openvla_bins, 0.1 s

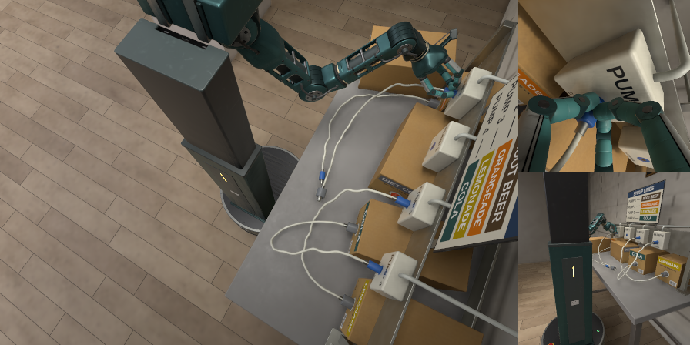R 574 -245 834, 75 64 16, -37 61 -70, 6, tips 0 -15 149, -3 -2 140, -13 8 150. Base. Camera 1028, -11 -33 -94

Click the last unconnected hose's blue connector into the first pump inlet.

128 128 128 128 128 128 69 128 124 129 131 130 129 124 130 129 128 128 128
